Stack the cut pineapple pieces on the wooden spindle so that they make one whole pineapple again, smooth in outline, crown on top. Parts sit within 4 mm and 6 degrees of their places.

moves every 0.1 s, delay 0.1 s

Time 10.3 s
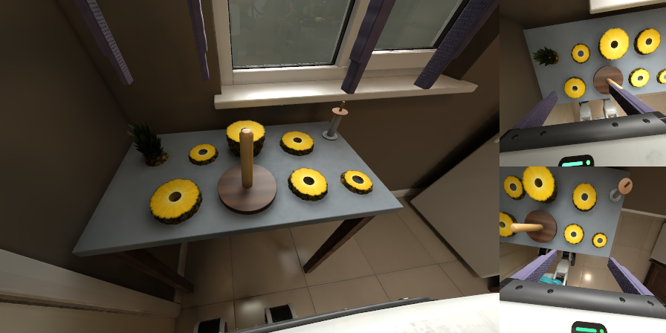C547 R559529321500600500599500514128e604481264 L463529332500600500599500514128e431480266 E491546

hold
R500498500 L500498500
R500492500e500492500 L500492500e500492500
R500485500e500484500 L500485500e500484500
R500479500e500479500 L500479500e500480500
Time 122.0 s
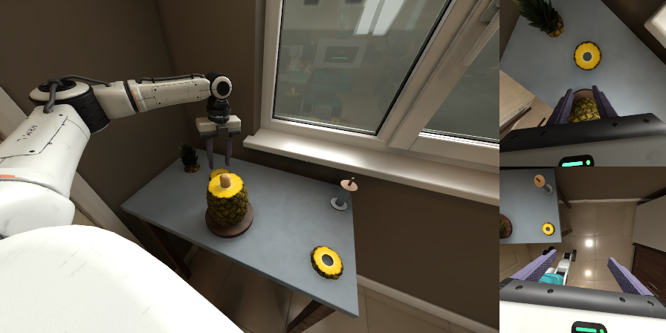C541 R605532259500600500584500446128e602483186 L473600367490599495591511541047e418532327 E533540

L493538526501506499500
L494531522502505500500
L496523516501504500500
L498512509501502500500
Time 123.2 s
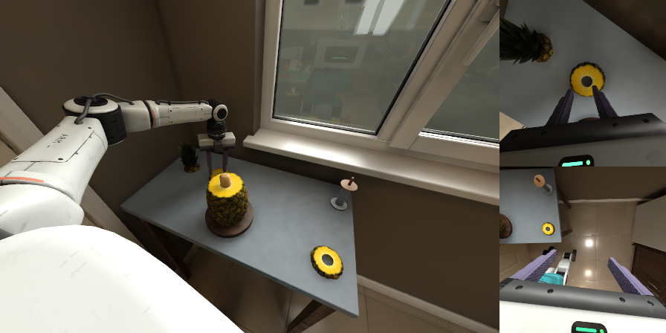C541 R605531259500600500584500446128e602483186 L465622382490599497595511530047e422540329 E533540

L489514504
L496513501
L500512500
L501511500500500500500
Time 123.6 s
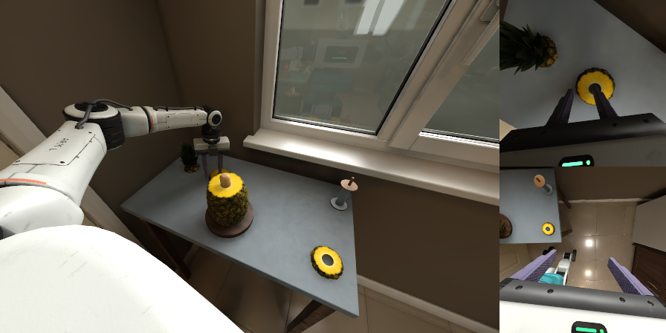C541 R605531259500600500584500446128e602483186 L461628383490599497595510531047e422542329 E533540

L500507500
hold
hold
L500500500500500500497
hold
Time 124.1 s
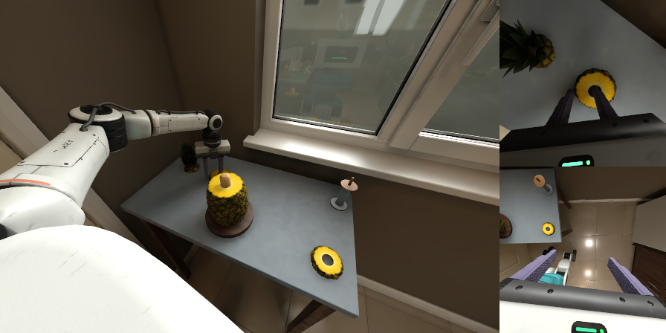C541 R605531259500600500584500446128e602483186 L461630383490599497595511531047e422543329 E533540

hold
L500500500500500500497
hold
L500500500500500500497
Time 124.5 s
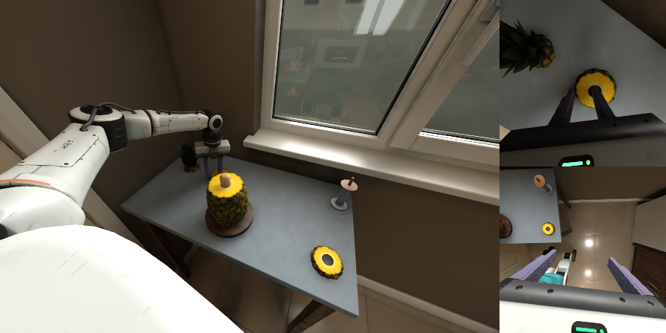C541 R605531259500600500584500446128e602483186 L461630383490599497595511531041e422543329 E533540

hold
L500500500500500500497
hold
hold
L500500500500500500497
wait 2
L501491496498500499500
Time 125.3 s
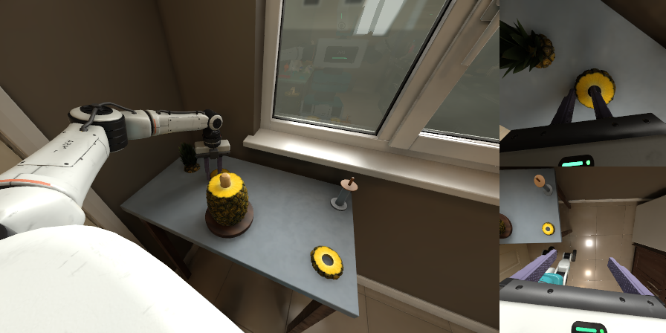C541 R605531259500600500584500446128e602483186 L461630383490599497595511531036e422543329 E533540

L503483489496500498500
L507482475492500497500
L510487462487500496500e493493498
L511495460487500496500
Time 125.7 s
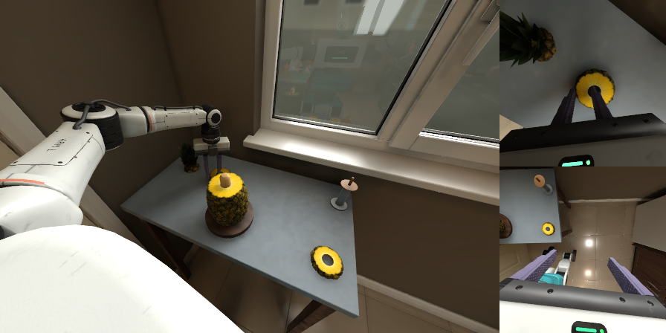C541 R605531259500600500584500446128e602483186 L464624375493599488595510529036e419540328 E533540

L510503465490501497500
L506509477494500498500
L503511490
L501508497
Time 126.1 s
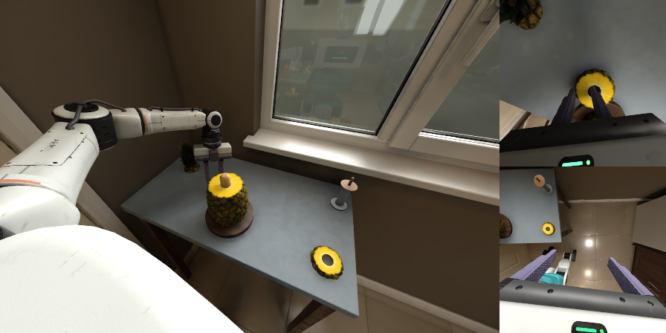C541 R605531259500600500584500446128e602483186 L467626363497597476595510528036e418542328 E533540

hold
hold
L500500500500500500506
hold
hold
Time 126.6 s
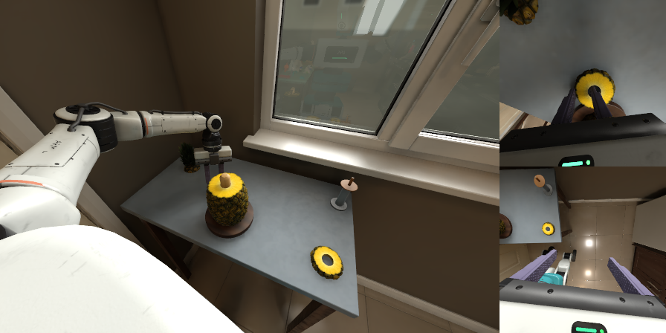C541 R605531259500600500584500446128e602483186 L467628362497597476595510528036e418542328 E533540

hold
L500498501
L502489503500500499500
L505481506501500498500
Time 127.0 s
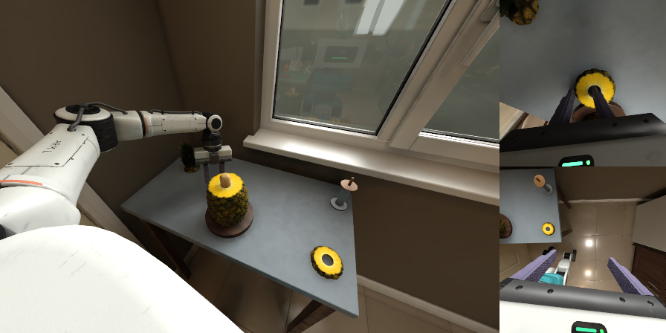C541 R605531259500600500584500446128e602483186 L467626363498597476596509528042e418542328 E533540

L512486508502499495500
L519495508502498492500
L514500505501499494500
hold
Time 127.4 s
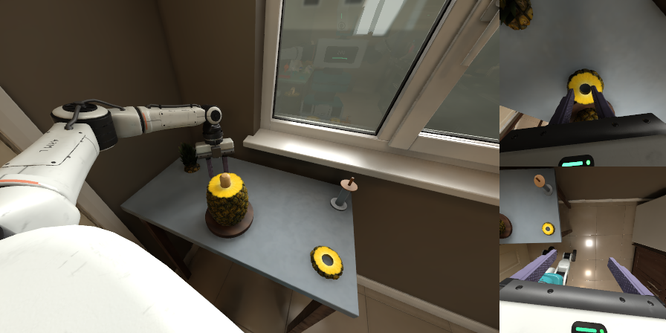C541 R605531259500600500584500446128e602483186 L473622366506597478595501530042e418541328 E533540

hold
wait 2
L500500500500500500540
L500500500500500500540
L500500500500500500540
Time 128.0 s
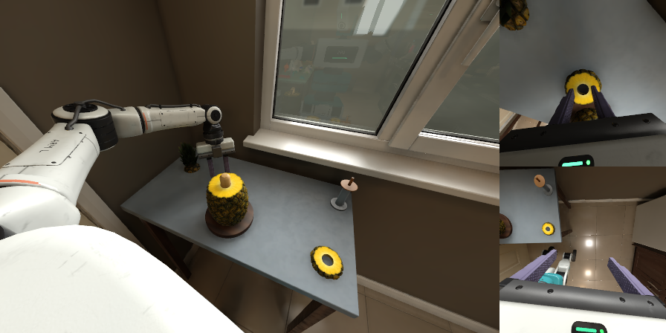C541 R605531259500600500584500446128e602483186 L473622366506597478595500530043e418541328 E533540

L500500500500500500540
L500500500500500500537
hold
hold
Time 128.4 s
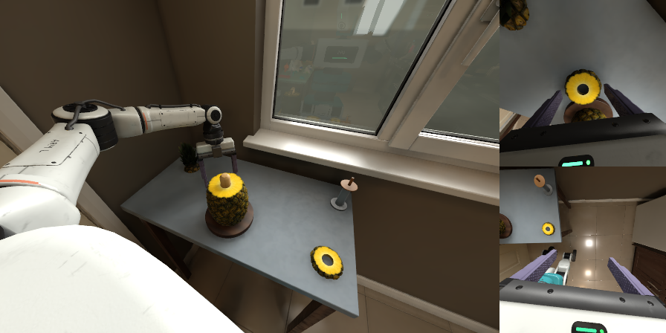C541 R605531259500600500584500446128e602483186 L473622366506597478595500530112e418541328 E533540

hold
L500502500
L501509498501499500500
L501517496
L501518495
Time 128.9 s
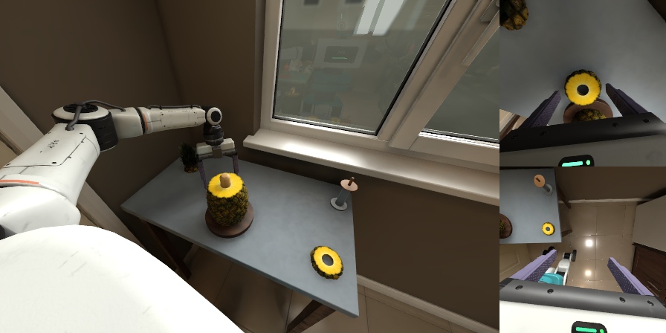C541 R605531259500600500584500446128e602483186 L474625365507598479595500530113e417543328 E533540

L501514497
hold
L500502500
hold
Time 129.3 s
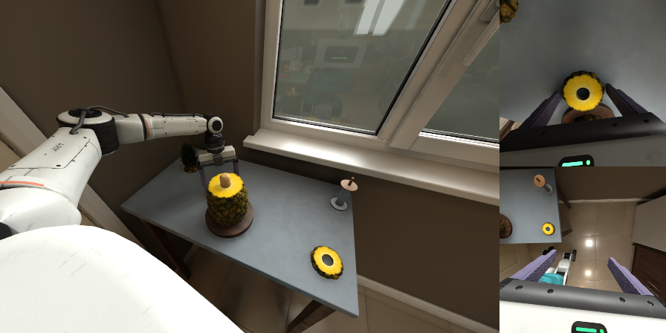C541 R605531259500600500584500446128e602483186 L474630364507598479595500531113e418544328 E533540

hold
L500500500500500500497
L500500500500500500496
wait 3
L500500500500500500497
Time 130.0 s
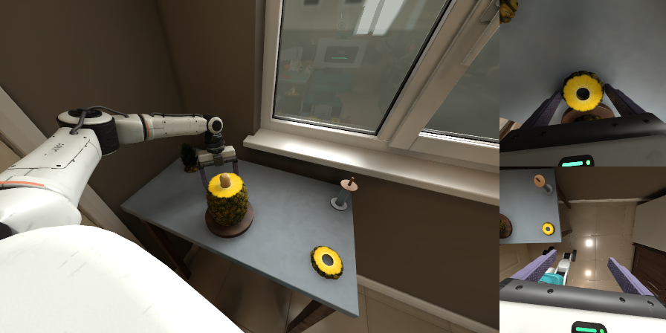C541 R605531259500600500584500446128e602483186 L474630364507598479595500531109e418544328 E533540

hold
L500500500500500500497
hold
L500500500500500500497
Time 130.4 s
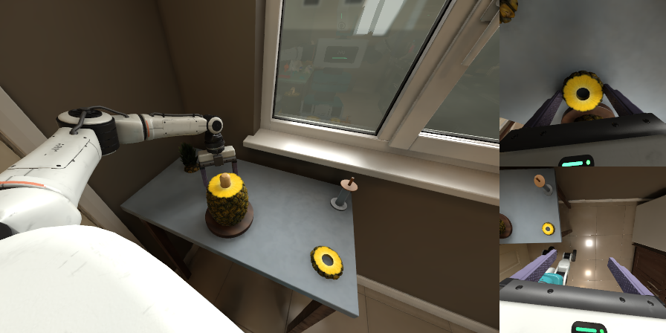C541 R605531259500600500584500446128e602483186 L474630364507598479595500531103e418544328 E533540

hold
hold
L500500500500500500497
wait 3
L498489504502500501500
